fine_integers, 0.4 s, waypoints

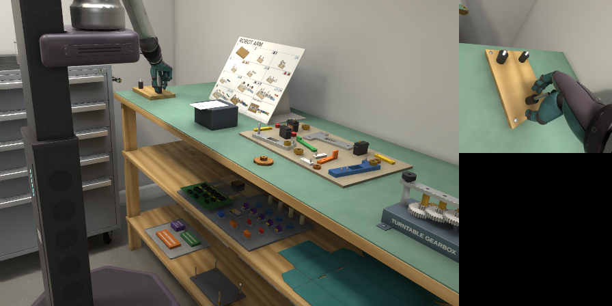R 459 487 894, 3 -1 -100, 77 64 2, 47, tips 15 16 124, 23 78 125, 7 78 125, -10 41 65, -22 39 58. Base. Camera -315 -1199 1301, 53 77 -36, 83 -55 4
45927,48734,89366,13140,28220,60,4690,1455,1606,12443,2341,7803,12540,654,7791,12535,-986,4050,6517,-2169,3897,5751,0,0,0

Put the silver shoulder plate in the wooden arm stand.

46375,47075,100509,13292,28233,98,4684,1464,1617,12445,2383,7861,12535,653,7776,12537,-991,4044,6531,-2069,3897,5951,-5,-6,-1
